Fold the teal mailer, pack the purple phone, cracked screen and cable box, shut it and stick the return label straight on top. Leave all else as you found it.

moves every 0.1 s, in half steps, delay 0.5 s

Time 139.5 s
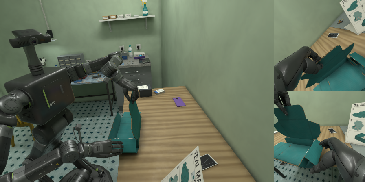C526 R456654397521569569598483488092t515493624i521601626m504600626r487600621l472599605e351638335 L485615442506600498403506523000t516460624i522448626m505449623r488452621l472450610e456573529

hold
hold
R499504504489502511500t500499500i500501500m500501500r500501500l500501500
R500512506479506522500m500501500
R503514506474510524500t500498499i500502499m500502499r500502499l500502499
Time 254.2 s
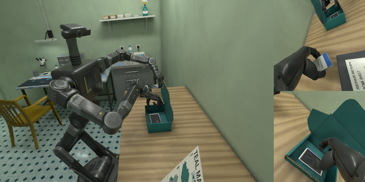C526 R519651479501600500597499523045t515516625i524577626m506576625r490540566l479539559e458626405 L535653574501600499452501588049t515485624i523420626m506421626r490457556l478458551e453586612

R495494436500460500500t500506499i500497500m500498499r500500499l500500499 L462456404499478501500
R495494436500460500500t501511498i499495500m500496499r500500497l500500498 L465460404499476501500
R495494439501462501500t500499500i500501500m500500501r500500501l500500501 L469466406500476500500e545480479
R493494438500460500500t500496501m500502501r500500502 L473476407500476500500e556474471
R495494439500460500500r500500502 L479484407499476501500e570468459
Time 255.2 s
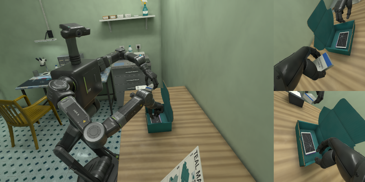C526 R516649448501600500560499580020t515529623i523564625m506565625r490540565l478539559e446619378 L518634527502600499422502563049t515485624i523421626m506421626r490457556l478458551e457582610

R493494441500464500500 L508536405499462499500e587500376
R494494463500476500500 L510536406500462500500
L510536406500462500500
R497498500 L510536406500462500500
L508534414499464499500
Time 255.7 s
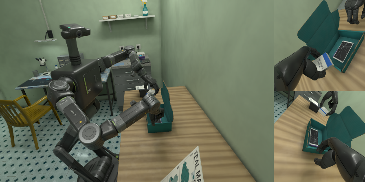C526 R515648433500600500529500596024t515527624i524566625m506566625r490540566l478539560e444617375 L517637504501600500407501538049t515485624i523421626m506421626r490457556l478458551e480576591

L505522443499476499500
hold
hold
hold
hold
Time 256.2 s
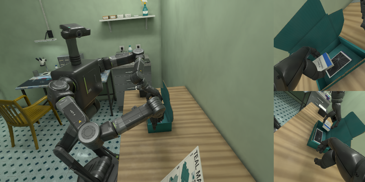C526 R514647425500600501512499599024t515527624i524566625m506566625r490540566l478539560e444615374 L520647480501600500400501506049t515485624i523421626m506421626r490457556l478458551e498579559

hold
hold
R499498501 L500498503
hold
hold
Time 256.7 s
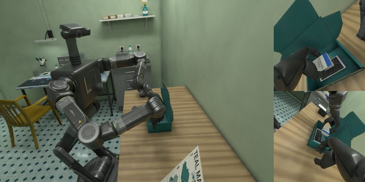C526 R514647425500600500513500599024t515527624i524566625m506566625r490540566l478539560e444615374 L520650473501600500400501495049t515485624i523421626m506421626r490457556l478458551e500582549

hold
R499498501 L499526501t500479496i499510499m501511497e501508493
L497552500t501478496m501512497
L497568500i499511499m500512497
L499562499
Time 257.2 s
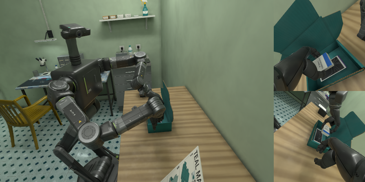C526 R514648425500600500513499599024t515527624i524566625m506566625r490540566l478539560e444615374 L521650473501600500400501495049t515485624i523421626m506421626r490457556l478458551e500582549

L497548500
L497534500
L497524500
L499520501t501483498i499508499m500509498
L499510501t500494500i500503500m500503500
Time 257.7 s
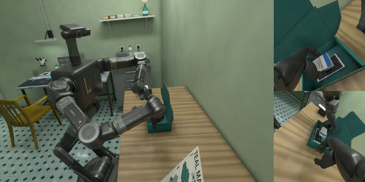C526 R514648425500600500513500599024t515527624i524566625m506566625r490540566l478539560e444615374 L520659473501600500400501495049t514485624i523421626m507421625r490457556l478458551e501587547

Lt500501500i500499500m500499500
L499498501500502500500t500501500i500498500
Lt500501500i500498500m500498500e500494497
L499498501t500501500i500498500m500498500
Lt500505500i500495500m500494500r500501501l500501501
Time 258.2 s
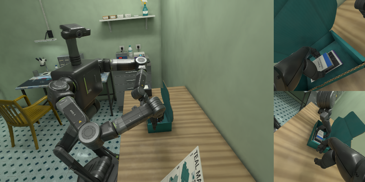C526 R514648425500600500513500599024t515527624i524566625m506566625r490540566l478539560e444615374 L520668473501600500400501495049t514485624i523421626m507421626r490457556l478458551e501593546

Lt501507500i500494500m500493500r500501502
Lm500495500r500502506l500501504
Lr500501504l501501503
Lt500501500l501501506
Lr500502503
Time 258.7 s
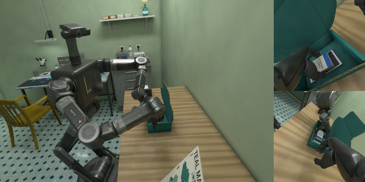C526 R514647425500600500513499599024t515527624i524566625m506566625r490540566l478539560e444615374 L520669473501600500400501496055t514488625i523418626m507418626r490457556l478458551e501592546

Lr500502503l500501504
Lr500501503l500500502
Lr500500502
hold
L499476501r500499501
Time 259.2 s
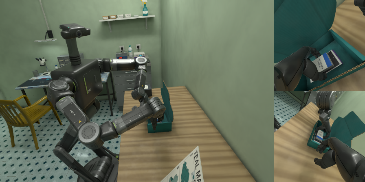C526 R514648425500600500513500599024t515527624i524566625m506566625r490540566l478539560e444615374 L520669473501600500400501496067t515495625i524413626m507412626r490459561l478460555e501592546

L499438501r500499501
L499404501t500495500i500504500m499506500r500499501e500446511
L496394501501500499500t500490500i500509500m499511500e499438507
R497498509500496500500 L494394500501500496500t500489500i500510500m500512500e497440511
R500502523500492500500e514496511 L493392502500500494500t500489500i500511500m500513500e494442509
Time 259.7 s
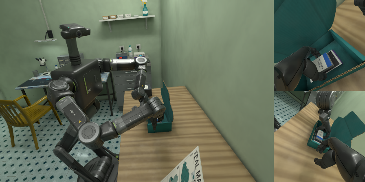C526 R514648425500600500513500599024t515527624i524566625m506566625r490540566l478539560e444615374 L520669473501600500400501496067t515495625i524412626m507412626r490461565l478461559e501592546

R501506534500490500500 L490392504500500492500t500490500i500512500m500511500e492442509
R502504538499488499500 L492390506501500490500t500490500i500506500m500506500e490442507
R501506540499488499500 L490394504501500490500t500497500i500506500m500503500e489444506
R499506538500488500500 L492394503501500490500t500496500e487446504
R499506538500488500500 L497398503501500490500t500496499i500505499m500504499e485444504
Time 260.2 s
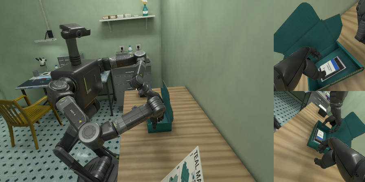C526 R514648426500600501511499599024t515527624i524566625m506566625r490540566l478539560e445615374 L520645473503600500400503496047t515485625i523422626m506423626r490460566l478461559e500580548

R501504537500488500500 L504402504500500492500t500498500i500501500m500501500
R502502530500490500500 L520414505500500489500i500499500
R500500517 L537430508501500484500m500499500
L558448509503500480500
L581468511502498477500
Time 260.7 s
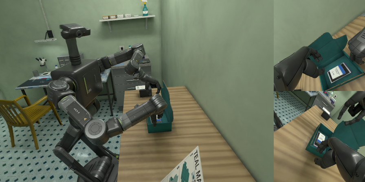C526 R515650435500600500501500600024t515527624i524566625m506566625r490540566l478539560e449615379 L519618474512599500401512496028t515475625i524433626m506432626r490460566l478461559e498566551

L572484509501500482500e499502507
L538494506500500489500
L509496503
hold
hold
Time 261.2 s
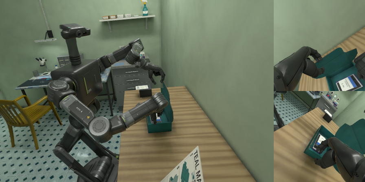C526 R515650440500600500495500600024t515527624i524566625m506566625r490540566l478539560e452615383 L529601475525597501403525496026t515474625i524433626m506433625r490460566l478461559e495557553

hold
hold
hold
hold
L496498499
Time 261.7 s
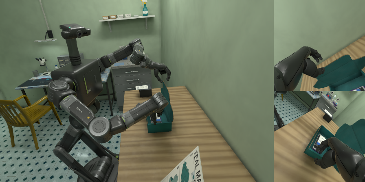C526 R515650440500600500495500600024t515527624i524566625m506566625r490540566l478539560e452615383 L536599476531595502405531496026t515474625i524432626m506433625r490460566l478461559e494557554

hold
R497498500
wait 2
R499498499 L499498499 B500500501
R496498496500502500500 L499498496500502500500 B500500503
R496498493 L500498492 B499500505
R496498490500504500500 L498498487500502500500 B499499507
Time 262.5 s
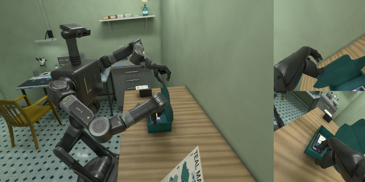C526 R515651440500600500495500600024t515527624i524566625m506566625r490540566l478539560e452615383 L536599476531595502405531496026t515474625i524432626m506433625r490460566l478461559e494557554

R494498486500504500500 L498498484500504500500 B499499508
R494498483500504500500 L500498480500506500500 B499499510
R494498480500506500500 L500498477500506500500 B499499512
R493496479500506500500 L500496475500506500500 B498499514
R491498475500506500500 L500496472499506499500 B498499516
R490498476499506499500 L498496470499506499500 B498498517
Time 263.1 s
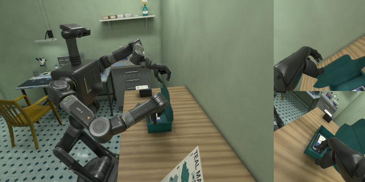C526 R515651440500600500496500600024t515527624i524566625m506566625r490540566l478539560e452615383 L536600476531595502405531496026t515474625i524432626m506433625r490460566l478461559e494558554

R491498472499508499500 L499498466500508500500 B498498518
R491498469500510500500 L501500462500508500500 B498498519
R490498468500510500500 L501498462500510500500e504496473 B498498520
R490498468500510500500 L501498462500510500500 B498498522
R490498465500508500500 L499498460500510500500 B498499522
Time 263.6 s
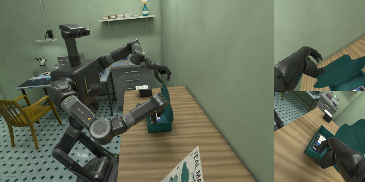C526 R515650440500600500495500600024t515527624i524566625m506566625r490540566l478539560e453616381 L536599476531595502405531496026t515474625i524432626m506433625r490460566l478461559e490558554

R490498465500510500500 L501498459499510499500 B497498523
R488498466500510500500 L501498459499510499500 B497498523
R488496463500510500500 L501498456500510500500 B497498524
R488498463500510500500 L501498456500510500500 B497498523
R488498463500510500500 L502498458499510499500e504496470 B498498524
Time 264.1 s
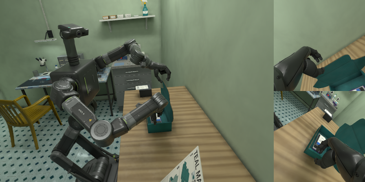C526 R516651440500600500495500600024t515527624i524566625m506566625r490540566l478539560e455616378 L536599476531595502405531496026t515474625i524432626m506433625r490460566l478461559e485558553

R488498463500510500500 L501496459499510499500e504496470 B498498524
R491498466500510500500 L501496459500510500500 B497498523
R490498468500510500500 L499498460500510500500 B497498522
R487496468500510500500 L499498460499510499500 B498498522
R490496468499508501500 L501498462499510499500 B498498521
